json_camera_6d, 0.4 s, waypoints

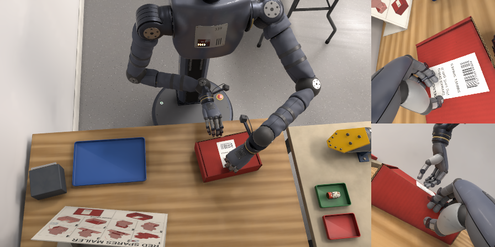R 145 38 1443, 17 94 31, 18 28 -94, 16, tips 15 31 125, 21 62 125, 4 62 125, -13 63 122, -28 66 109. L 206 147 1348, 14 31 94, 87 -50 4, 27, tips 15 -27 125, 21 -69 126, 4 -68 126, -12 -68 122, -27 -70 109. Base. Camera 1383, 4 -41 -91
{"right": {"position": [0.145, 0.038, 1.443], "rotation": [0.968, -0.219, 0.120, 0.180, 0.277, -0.944], "gripper": 0.016, "thumb": [0.015, 0.031, 0.125], "index": [0.021, 0.062, 0.125], "middle": [0.004, 0.062, 0.125], "ring": [-0.013, 0.063, 0.122], "little": [-0.028, 0.066, 0.109]}, "left": {"position": [0.206, 0.147, 1.348], "rotation": [-0.482, -0.808, 0.338, 0.865, -0.500, 0.039], "gripper": 0.027, "thumb": [0.015, -0.027, 0.125], "index": [0.021, -0.069, 0.126], "middle": [0.004, -0.068, 0.126], "ring": [-0.012, -0.068, 0.122], "little": [-0.027, -0.070, 0.109]}, "base": [0.000, 0.000, 0.000]}

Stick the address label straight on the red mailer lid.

{"right": {"position": [0.146, 0.044, 1.446], "rotation": [0.969, -0.218, 0.120, 0.179, 0.278, -0.944], "gripper": 0.017, "thumb": [0.014, 0.031, 0.124], "index": [0.021, 0.062, 0.125], "middle": [0.004, 0.062, 0.125], "ring": [-0.013, 0.063, 0.122], "little": [-0.028, 0.066, 0.109]}, "left": {"position": [0.201, 0.136, 1.360], "rotation": [-0.476, -0.810, 0.343, 0.868, -0.495, 0.036], "gripper": 0.026, "thumb": [0.015, -0.026, 0.125], "index": [0.021, -0.068, 0.126], "middle": [0.004, -0.068, 0.126], "ring": [-0.012, -0.068, 0.122], "little": [-0.027, -0.070, 0.109]}, "base": [0.000, 0.000, 0.001]}
